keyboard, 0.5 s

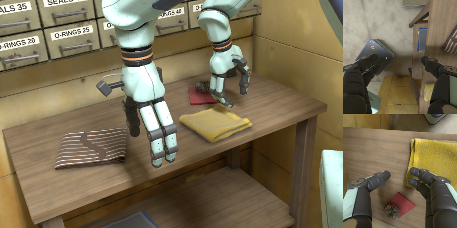R 167 531 1143, 22 96 14, -81 26 -52, 47, tips 0 -36 177, 15 34 178, -15 34 178. L -81 416 694, 0 100 0, -50 0 87, 109, tips 0 67 177, 15 -65 179, -15 -65 178. Camera 610, -3 46 89, 100 7 0

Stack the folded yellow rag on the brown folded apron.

R> a11 r25 s13 k7 j12 z3
